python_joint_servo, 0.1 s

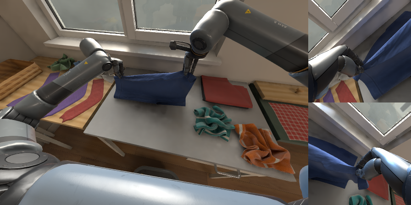R joints 80 60 -55 103 -115 89 -116, 569 -81 997, -1 1 -100, 99 -11 -2, 0, tips 16 40 123, 24 56 125, 6 55 125, -13 48 121. L joints 30 65 -23 114 54 -74 35, 611 288 904, -1 0 -100, -99 11 1, 1, tips 17 -40 124, 24 -56 126, 6 -58 125, -13 -49 121. Torso joints 552. Base. Head 8 52. Camera 129 11 1299, 61 9 -79, 14 -99 0
right.servo_j([1.396, 1.041, -0.963, 1.798, -2.011, 1.546, -2.023])
right.gripper.move(0.000)
right.move_thumb(0.016, 0.040, 0.123)
right.move_index(0.024, 0.056, 0.125)
right.move_middle(0.006, 0.055, 0.125)
right.move_ring(-0.013, 0.048, 0.121)
left.servo_j([0.522, 1.137, -0.401, 1.989, 0.937, -1.293, 0.619])
left.gripper.move(0.001)
left.move_thumb(0.017, -0.040, 0.124)
left.move_index(0.024, -0.056, 0.126)
left.move_middle(0.006, -0.058, 0.125)
left.move_ring(-0.013, -0.049, 0.121)
torso.move(0.552)
base.move(0.000, 0.000, 0.000)
head.move(0.141, 0.907)

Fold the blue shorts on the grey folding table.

right.servo_j([1.395, 1.038, -0.964, 1.790, -2.013, 1.542, -2.027])
right.move_thumb(0.023, 0.079, 0.101)
right.move_index(0.022, 0.029, 0.112)
right.move_middle(0.006, 0.040, 0.117)
left.servo_j([0.527, 1.133, -0.407, 1.980, 0.935, -1.291, 0.615])
left.gripper.move(0.000)
left.move_thumb(0.023, -0.081, 0.099)
left.move_index(0.022, -0.029, 0.112)
left.move_middle(0.006, -0.044, 0.118)
base.move(-0.001, 0.000, 0.000)
